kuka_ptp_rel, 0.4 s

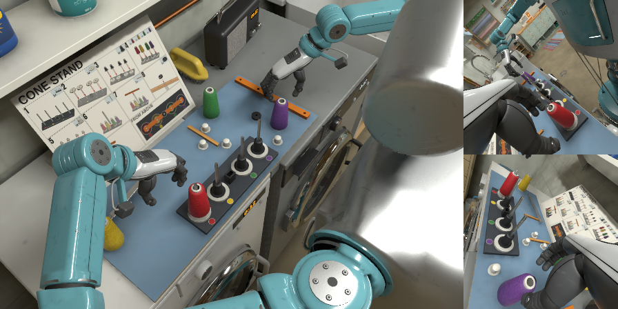R joints 89 75 -87 124 86 -50 -1, 428 -245 136, 0 0 -100, 65 76 0, 52, tips 15 13 124, 21 80 125, 4 80 125. L joints 92 59 -77 106 120 -75 -51, 426 198 206, -1 -2 -100, 12 99 -2, 52, tips 15 -14 124, 21 -80 126, 4 -80 125. Torso joints 311. Base. Camera 64 435 859, 38 -47 -79, -78 -62 0

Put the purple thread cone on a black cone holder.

R: PTP_REL {A1 -0.01, A2 -0.08, A3 -0.01, A4 0.00, A5 -0.07, A6 0.00, A7 0.10}
L: PTP_REL {A1 0.06, A2 8.08, A3 0.90, A4 2.67, A5 -3.34, A6 3.58, A7 9.01}
L: GRIP(51.9)
